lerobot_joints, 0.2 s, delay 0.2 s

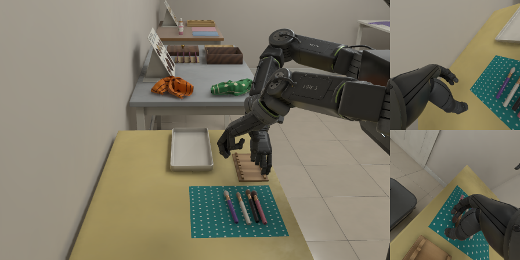R joints 102 51 -129 120 109 -29 -42, 388 -116 72, 0 0 -100, 0 100 0, 33, tips 12 17 105, 20 63 105, 5 63 105, -8 34 56, -18 33 50. L joints 116 47 -111 121 70 -62 67, 503 121 240, 0 1 -100, -97 25 0, 49, tips 13 -7 105, 20 -68 106, 5 -71 105, -8 -34 56, -18 -33 50. Torso joints 689. Base. Camera 635 969 663, -3 -92 -39, -100 3 1
{"right_j1.pos": 102.4, "right_j2.pos": 51.5, "right_j3.pos": -129.1, "right_j4.pos": 120.3, "right_j5.pos": 108.6, "right_j6.pos": -28.8, "right_j7.pos": -42.2, "right_grip.pos": 41, "right_thumb_x.pos": 12.5, "right_thumb_y.pos": 16.8, "right_thumb_z.pos": 104.6, "right_index_x.pos": 19.7, "right_index_y.pos": 62.6, "right_index_z.pos": 105.3, "right_middle_x.pos": 5.3, "right_middle_y.pos": 62.7, "right_middle_z.pos": 105.2, "right_ring_x.pos": -8.2, "right_ring_y.pos": 33.5, "right_ring_z.pos": 55.8, "right_little_x.pos": -17.8, "right_little_y.pos": 33.0, "right_little_z.pos": 50.3, "left_j1.pos": 116.0, "left_j2.pos": 46.9, "left_j3.pos": -110.8, "left_j4.pos": 120.7, "left_j5.pos": 70.3, "left_j6.pos": -61.9, "left_j7.pos": 66.6, "left_grip.pos": 61, "left_thumb_x.pos": 12.8, "left_thumb_y.pos": -7.3, "left_thumb_z.pos": 104.7, "left_index_x.pos": 19.6, "left_index_y.pos": -67.8, "left_index_z.pos": 105.6, "left_middle_x.pos": 5.4, "left_middle_y.pos": -70.6, "left_middle_z.pos": 105.3, "left_ring_x.pos": -8.3, "left_ring_y.pos": -33.8, "left_ring_z.pos": 55.6, "left_little_x.pos": -17.6, "left_little_y.pos": -32.9, "left_little_z.pos": 49.8, "t1.pos": 689.1, "forward.pos": 0.0, "left.pos": 0.0, "turn_left.pos": 0.0}

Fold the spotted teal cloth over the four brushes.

{"right_j1.pos": 98.3, "right_j2.pos": 51.2, "right_j3.pos": -126.6, "right_j4.pos": 120.5, "right_j5.pos": 102.9, "right_j6.pos": -28.4, "right_j7.pos": -38.0, "right_grip.pos": 42, "right_thumb_x.pos": 12.6, "right_thumb_y.pos": 16.3, "right_thumb_z.pos": 104.7, "right_index_x.pos": 19.8, "right_index_y.pos": 62.5, "right_index_z.pos": 105.1, "right_middle_x.pos": 5.3, "right_middle_y.pos": 62.0, "right_middle_z.pos": 104.5, "right_ring_x.pos": -8.2, "right_ring_y.pos": 33.6, "right_ring_z.pos": 56.2, "right_little_x.pos": -17.6, "right_little_y.pos": 33.0, "right_little_z.pos": 50.8, "left_j1.pos": 111.4, "left_j2.pos": 52.9, "left_j3.pos": -113.5, "left_j4.pos": 125.3, "left_j5.pos": 70.3, "left_j6.pos": -49.3, "left_j7.pos": 47.2, "left_grip.pos": 44, "left_thumb_x.pos": 12.8, "left_thumb_y.pos": -15.4, "left_thumb_z.pos": 104.7, "left_index_x.pos": 19.6, "left_index_y.pos": -62.8, "left_index_z.pos": 105.6, "left_middle_x.pos": 5.4, "left_middle_y.pos": -62.8, "left_middle_z.pos": 105.4, "left_ring_x.pos": -8.3, "left_ring_y.pos": -33.9, "left_ring_z.pos": 55.9, "left_little_x.pos": -17.6, "left_little_y.pos": -32.7, "left_little_z.pos": 49.6, "t1.pos": 690.1, "forward.pos": 0.0, "left.pos": 0.1, "turn_left.pos": 0.0}
